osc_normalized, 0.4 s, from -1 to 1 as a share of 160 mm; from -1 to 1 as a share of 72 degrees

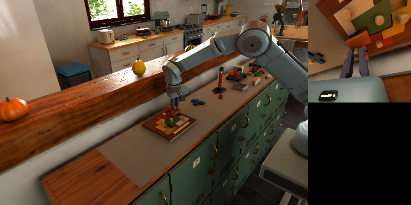R 600 244 71, 1 1 -100, 23 97 1, 14. Camera 55 873 541, 65 -60 -47, -70 -71 -6

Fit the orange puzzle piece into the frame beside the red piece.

[0.006, 0.006, -0.073, -0.003, 0.000, -0.006, 0.72]
